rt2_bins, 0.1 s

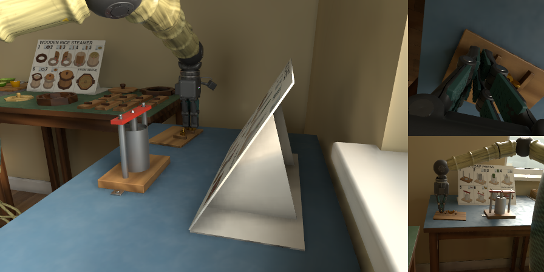R 645 360 40, 0 0 -100, -16 -99 0, 3. Base. Camera 739 -646 329, -5 95 -32, 100 5 0

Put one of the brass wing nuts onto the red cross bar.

0 128 128 130 128 128 128 255 128 128 128
